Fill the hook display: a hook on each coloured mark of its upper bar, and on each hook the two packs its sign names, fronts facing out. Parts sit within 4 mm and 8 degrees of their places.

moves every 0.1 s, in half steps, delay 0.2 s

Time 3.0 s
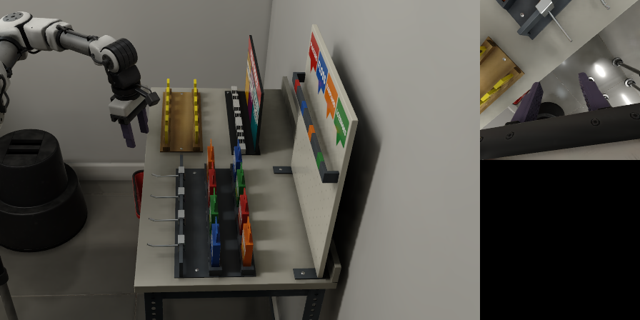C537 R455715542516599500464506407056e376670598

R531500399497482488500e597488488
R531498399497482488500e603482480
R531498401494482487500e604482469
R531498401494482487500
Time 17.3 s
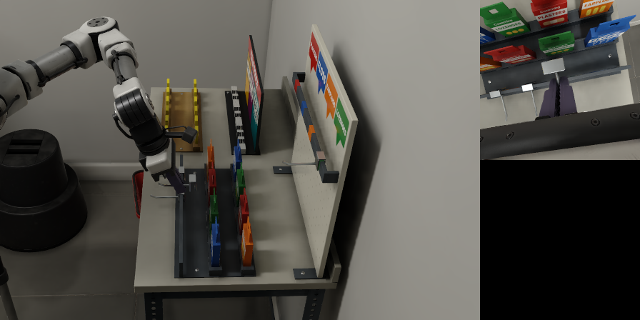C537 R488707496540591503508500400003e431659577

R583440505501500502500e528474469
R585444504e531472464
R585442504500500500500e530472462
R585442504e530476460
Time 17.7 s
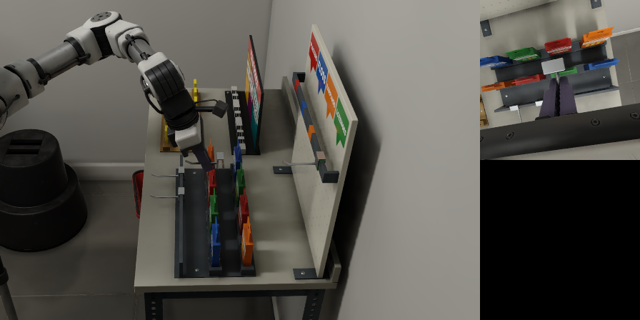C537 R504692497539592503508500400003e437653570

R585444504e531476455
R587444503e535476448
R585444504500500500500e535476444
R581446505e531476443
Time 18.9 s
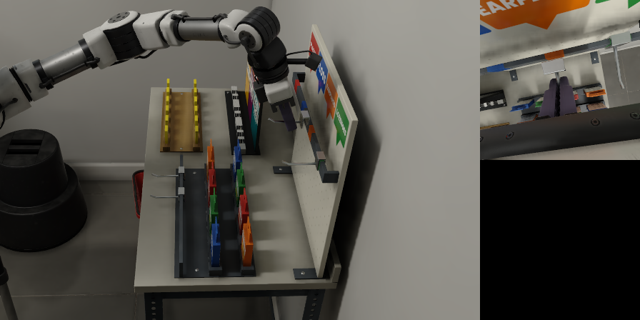C537 R542667499538592503508500400003e451643547

R518508503
R520512503
R515514500
R508510500
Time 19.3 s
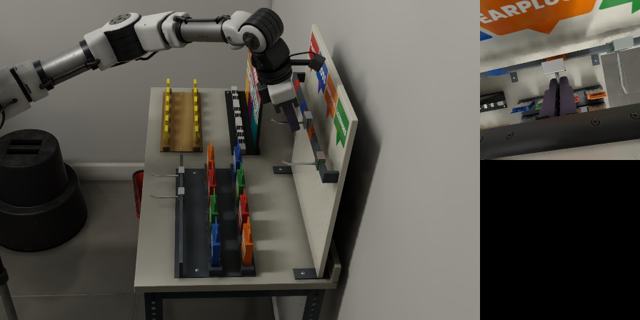C537 R546669500538592503508500400003e452644545

R506506500
R509504502
R511504501
R507506502
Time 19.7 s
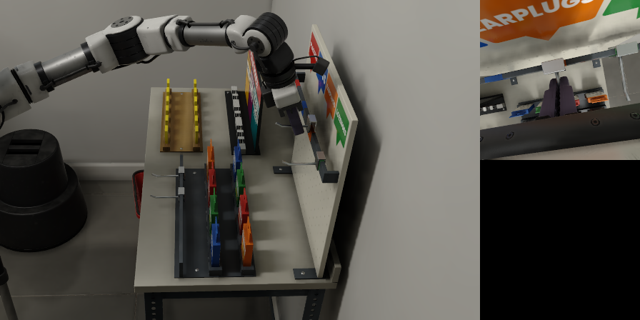C537 R547670500538592503508500400003e453645544

R502508501
R502516499
R500522500
R500520500
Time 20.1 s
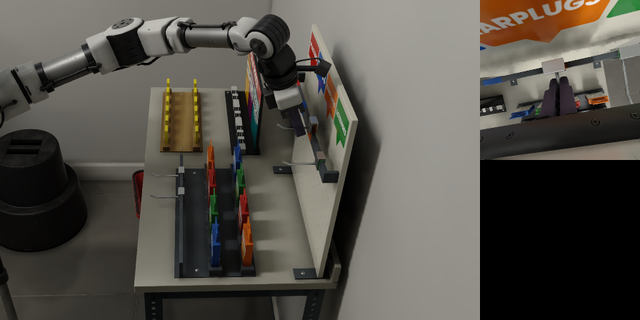C537 R548672500538592503508500400003e453646544

R498516501
R500510500
R500506500
R500502500
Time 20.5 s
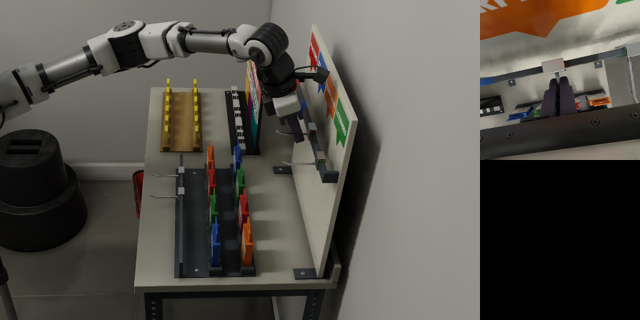C537 R547675500538592503508500400003e453648545

hold
hold
R500500500501500502531
hold
hold
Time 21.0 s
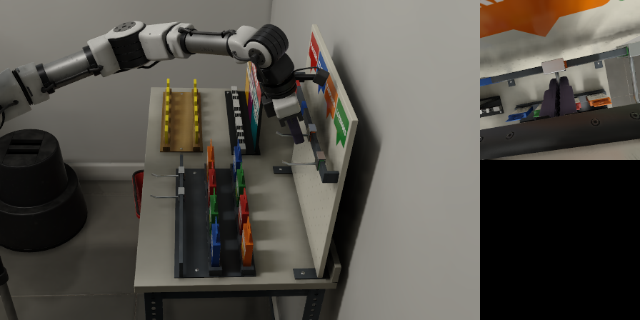C537 R547676500538593504508501400003e453648545

hold
hold
hold
R489498499501500498500e491492513
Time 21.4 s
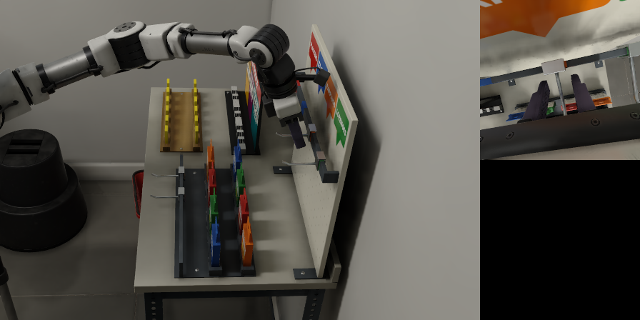C537 R547676500538593504508501400034e453648545

R470496498501500496500e482490530
R447492497500500494500e471492548
R425490495502500491500e461494559
R414498498502500491522e457496565
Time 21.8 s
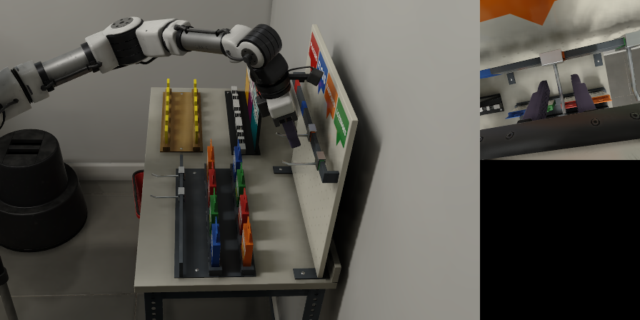C537 R541675499540591504508501400034e450647551

R411516508500500494500e453506568
R410538519e453516566
R411554524501500502500e452526564
R412562528499500504500e451530560
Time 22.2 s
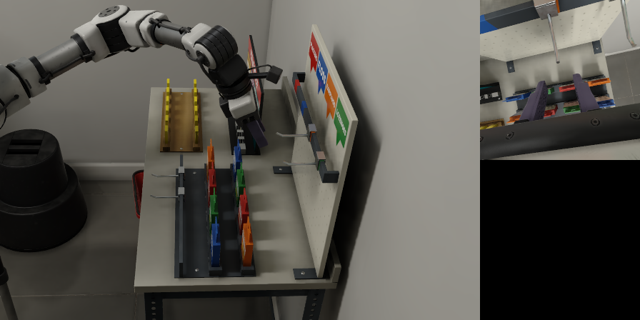C537 R523678501546589504508501400054e440648565

R413564530499500504500e447532560
R415568529499500504500e447532553
R416570527499500504500
R418574526500500506500
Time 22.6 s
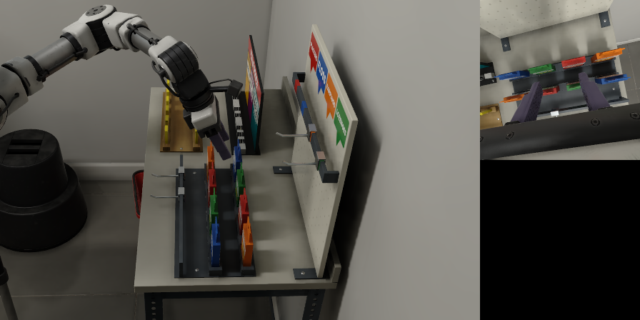C537 R502693507544590504508501400056e429654578

R422578525
R430582523e448542536
R435586521e447538532
R439588520501500502500
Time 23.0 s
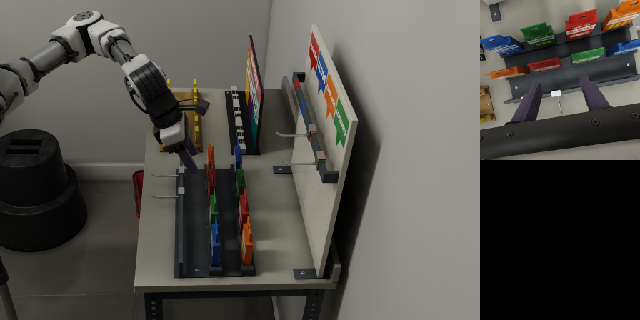C537 R488708512542591504508501400056e418663587

R443586519499500504500
R454574514
R467554510
R481530506
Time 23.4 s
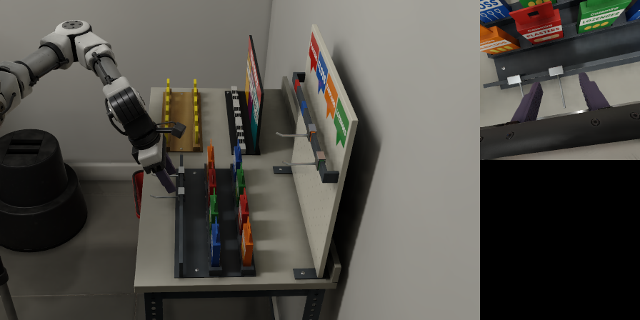C537 R476725515540591503507500400056e408673592

R492512502
hold
R500500500
hold
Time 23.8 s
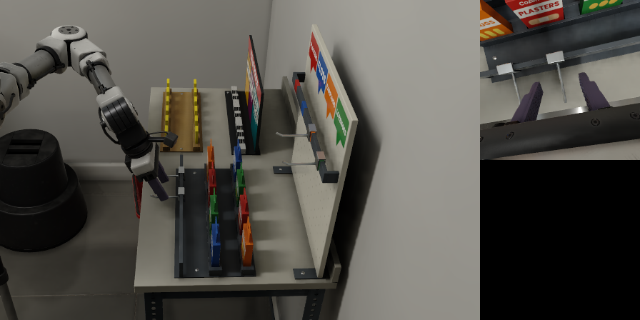C537 R473729516540592503507500400056e405675593

R504510501500500500468e502498499
R513528502e507506496
R517540501
R518542499
R515532500
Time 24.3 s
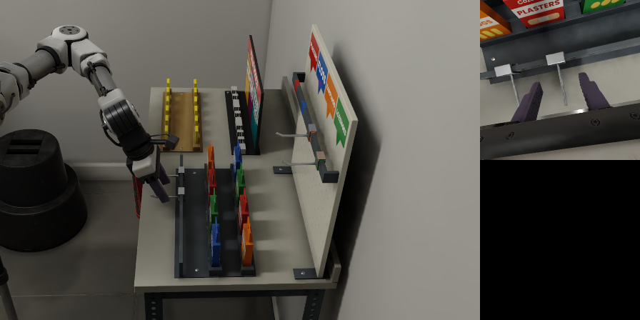C537 R475734516540592503507500400056e406677592

hold
hold
hold
R500500500500500500476
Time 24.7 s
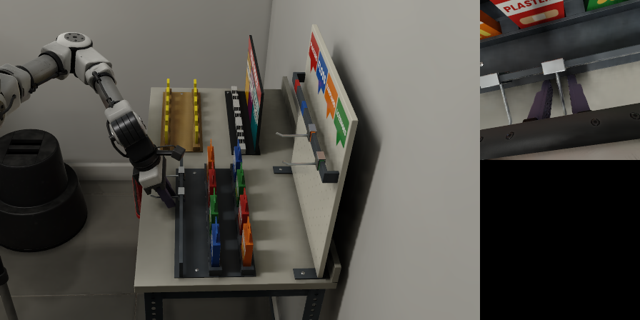C537 R477738516540592503507500400024e407679591

hold
hold
hold
R500490500
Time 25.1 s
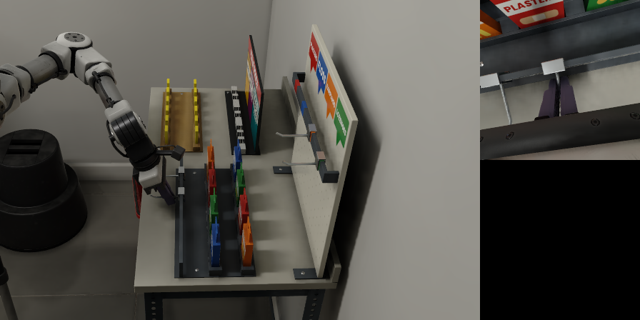C537 R477738516540592503507500400003e407679591

R500472500
R502454499
R504444501e502466501
R513430502e506458500
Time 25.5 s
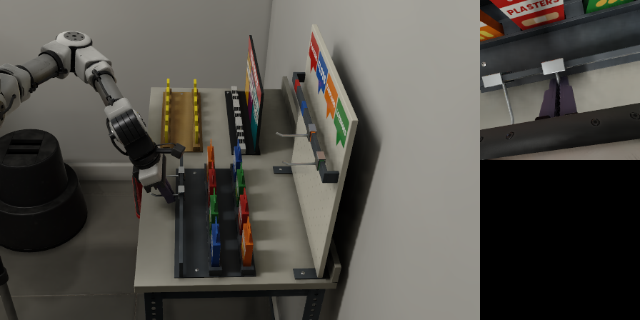C537 R477734516540592503507500400003e408677592

R521416502
R530408504
R537406506e519452488
R548410507e523454487
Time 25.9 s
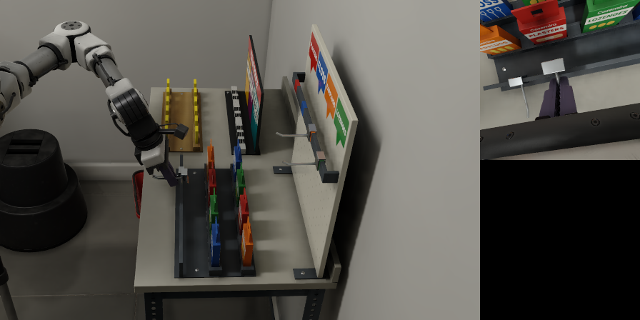C537 R480719517540592503508500400003e410668591

R560418505e530460483
R571428508e537462477
R579436508500500500500e542470473
R584440508e545470468
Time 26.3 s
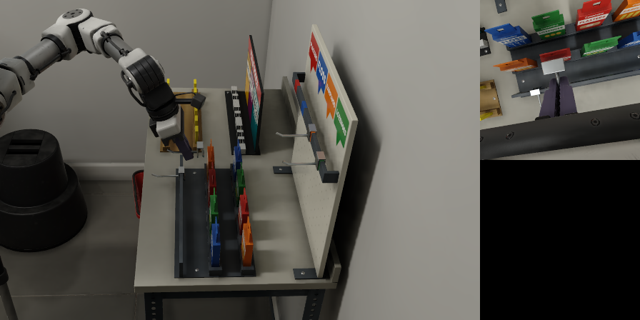C537 R492700518540592503507500400003e416659587

R586444508500500500500e546472465
R586442510e547470461
R584442508500500500500e548476459
R584442508e547474455
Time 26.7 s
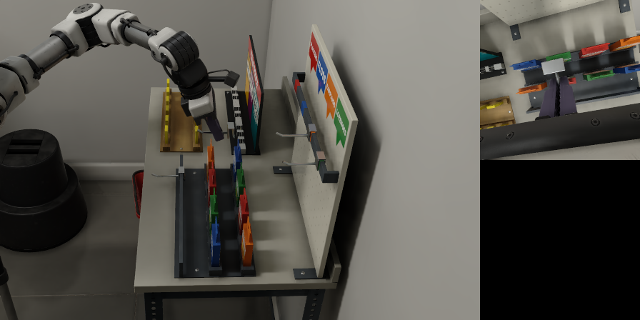C537 R510688520539592503507500400003e426653579

R586444508e546472451
R582446509e547472446
R578448508500498500500e546476443
R565456508e540476446
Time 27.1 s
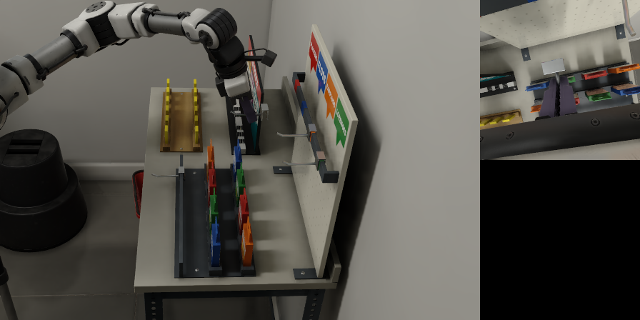C537 R528676522538592503507500400003e436647569

R547470505502500499500
R526484505
R511494503
hold
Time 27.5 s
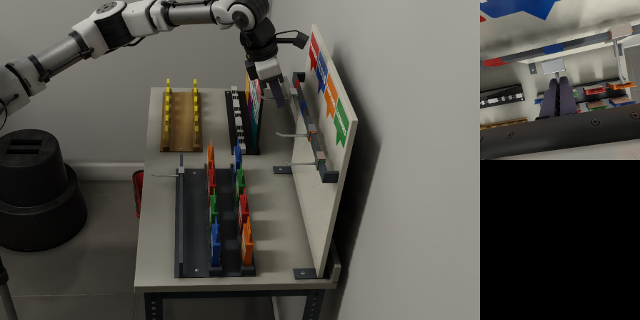C537 R540667523538593504508501400003e443644560

hold
hold
R508504500
R516510499
R516514499
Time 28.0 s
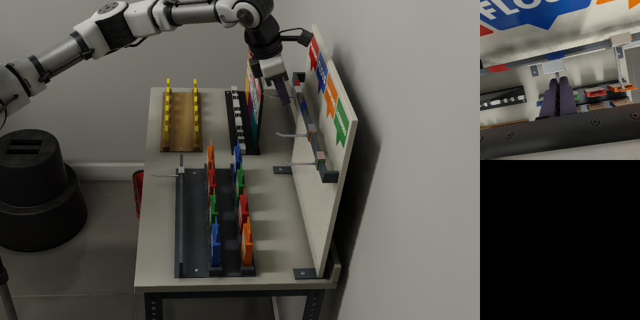C537 R541667524538592504508501400003e443644559

R513514500
R509508502
R508506500
R508502500
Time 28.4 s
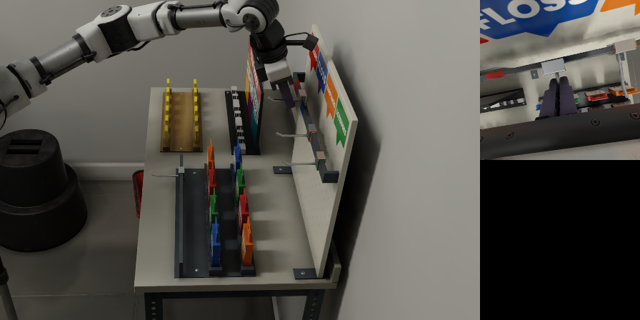C537 R544670524538593504508501400003e445645558

R510502499
R509506502
R502510501
R501516502
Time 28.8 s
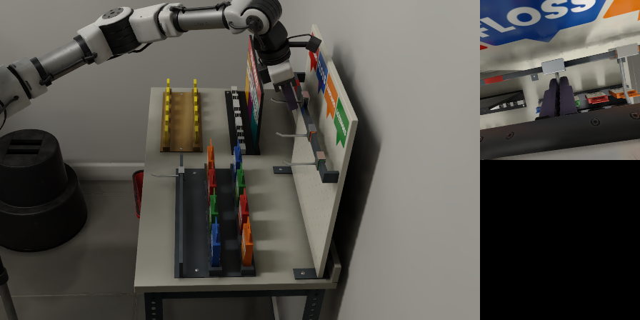C537 R546670523538593504508501400003e446646556

R500520500
R498520501
R498518501
R500512500
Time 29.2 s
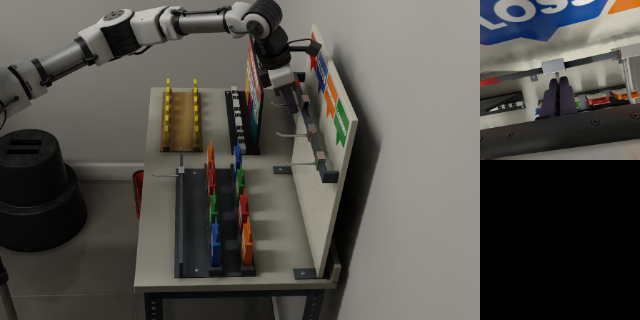C537 R546673524538592504508501400003e446648558

R500506500
hold
hold
hold
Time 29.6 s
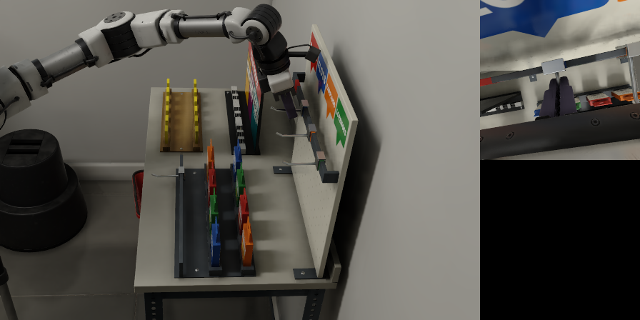C537 R546676524538592504508501400003e446649558

hold
R500500500498500501531
hold
hold
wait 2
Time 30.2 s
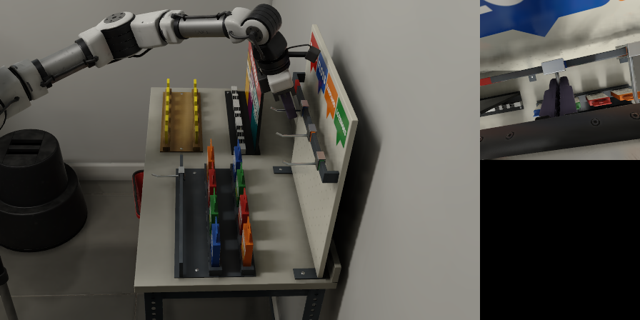C537 R546676524538593503508500400006e446649558

hold
R496498499
R480496497501500498500
R460492497500500494500e471490536
